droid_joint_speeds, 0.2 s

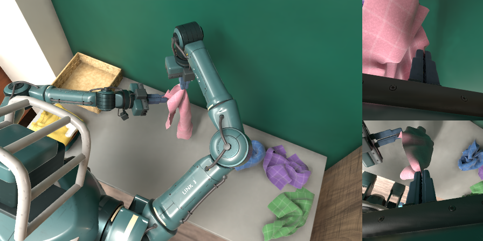R joints 124 28 -105 75 -62 100 9, 505 -158 1153, 0 -1 -100, 60 -80 1, 2. L joints 66 29 -78 107 26 -34 44, 526 -75 989, 59 -74 -32, 79 61 4, 2. Torso joints 370. Base. Camera -15 -329 1911, 46 15 -88, 39 -92 5

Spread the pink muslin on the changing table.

[-0.05, 0.02, 0.09, 0.00, -0.05, 0.06, -0.56, 1.00, 0.81, 0.25, -0.36, 0.18, 1.18, -0.21, -0.48, 1.00, 0.000, 0.000, 0.000, 0.00]
